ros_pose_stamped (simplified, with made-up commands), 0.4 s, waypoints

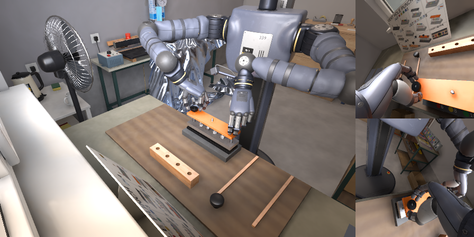R 444 -100 140, 0 0 -100, -57 82 0, 34, tips 15 22 124, 24 71 125, 7 71 125, -10 40 66, -21 39 59. L 479 81 138, 0 -1 -100, -92 -39 0, 34, tips 15 -22 124, 24 -71 125, 6 -71 126, -10 -40 66, -22 -39 60. Base. Camera 1083 280 596, -67 -48 -57, -58 81 -1
right_pose: {position: {x: 0.4442, y: -0.1001, z: 0.1401}, orientation: {x: -0.296, y: 0.955, z: 0.002, w: 0.000}}
right_gripper: {position: 0.0336}
right_thumb: {thumb_x: 0.0154, thumb_y: 0.0225, thumb_z: 0.1242}
right_index: {index_x: 0.0236, index_y: 0.0713, index_z: 0.1254}
right_middle: {middle_x: 0.0067, middle_y: 0.0708, middle_z: 0.1252}
right_ring: {ring_x: -0.0097, ring_y: 0.0399, ring_z: 0.0656}
right_little: {little_x: -0.0214, little_y: 0.0394, little_z: 0.0594}
left_pose: {position: {x: 0.4793, y: 0.0814, z: 0.1377}, orientation: {x: 0.833, y: -0.553, z: 0.001, w: 0.003}}
left_gripper: {position: 0.0341}
left_thumb: {thumb_x: 0.0152, thumb_y: -0.0222, thumb_z: 0.1243}
left_index: {index_x: 0.0237, index_y: -0.0714, index_z: 0.1253}
left_middle: {middle_x: 0.0062, middle_y: -0.0713, middle_z: 0.1255}
left_ring: {ring_x: -0.0101, ring_y: -0.0404, ring_z: 0.0659}
left_little: {little_x: -0.0215, little_y: -0.0388, little_z: 0.0596}
base: {forward: 0.0000, left: 0.0000, turn_left: 0.000}

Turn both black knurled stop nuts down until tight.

right_pose: {position: {x: 0.4430, y: -0.0985, z: 0.1401}, orientation: {x: -0.616, y: 0.787, z: 0.001, w: -0.001}}
right_gripper: {position: 0.0240}
right_thumb: {thumb_x: 0.0154, thumb_y: 0.0275, thumb_z: 0.1242}
right_index: {index_x: 0.0236, index_y: 0.0661, index_z: 0.1254}
right_middle: {middle_x: 0.0067, middle_y: 0.0658, middle_z: 0.1252}
right_ring: {ring_x: -0.0097, ring_y: 0.0399, ring_z: 0.0652}
right_little: {little_x: -0.0209, little_y: 0.0397, little_z: 0.0586}
left_pose: {position: {x: 0.4809, y: 0.0825, z: 0.1377}, orientation: {x: 0.974, y: -0.225, z: -0.001, w: 0.000}}
left_gripper: {position: 0.0245}
left_thumb: {thumb_x: 0.0152, thumb_y: -0.0272, thumb_z: 0.1243}
left_index: {index_x: 0.0237, index_y: -0.0664, index_z: 0.1253}
left_middle: {middle_x: 0.0061, middle_y: -0.0655, middle_z: 0.1255}
left_ring: {ring_x: -0.0102, ring_y: -0.0405, ring_z: 0.0656}
left_little: {little_x: -0.0213, little_y: -0.0387, little_z: 0.0596}
base: {forward: -0.0005, left: 0.0000, turn_left: 0.001}
